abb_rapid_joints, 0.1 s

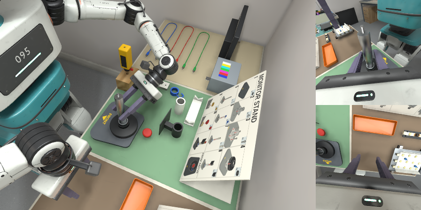R joints 118 49 -112 121 -75 81 -109, 380 -200 178, 0 0 -100, -8 -100 0, 62. L joints 68 47 -83 92 136 -77 -92, 357 74 128, -49 -72 -49, -83 56 0, 43. Torso joints 363. Base. Camera 607 -271 770, -16 55 -82, 94 33 4
T_ROB_R: MoveAbsJ [118.1,49.5,-112.5,121.0,-75.0,80.5,-108.9], vmax, fine, tool0;
T_ROB_R: g_MoveTo 61.7;
T_ROB_L: MoveAbsJ [68.1,47.2,-82.6,92.0,136.4,-76.8,-91.9], vmax, fine, tool0;
T_ROB_L: g_MoveTo 43.0;
Set_torso [362.9];
Set_base [0.0,0.0,0.0];

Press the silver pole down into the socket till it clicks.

T_ROB_L: MoveAbsJ [69.3,48.0,-81.6,90.3,136.9,-79.6,-92.3], vmax, fine, tool0;
